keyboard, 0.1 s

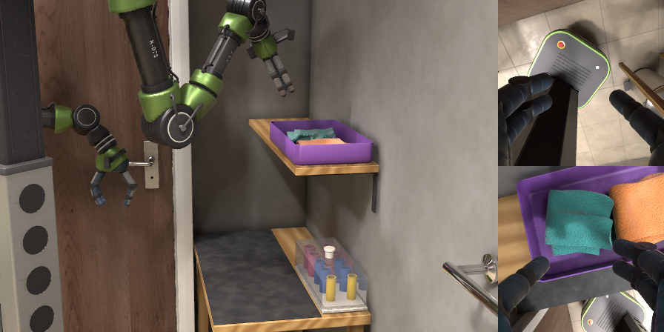R 93 205 1668, 45 89 1, 2 0 -100, 61, tips 0 -40 145, 12 39 147, -12 39 147. L -371 526 1704, 0 100 0, 98 0 -18, 56, tips 0 37 145, 12 -36 147, -12 -36 146. Base. Camera 1480, 0 24 97, 100 0 0

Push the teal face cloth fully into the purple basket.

R> a12 r2 w5 z5
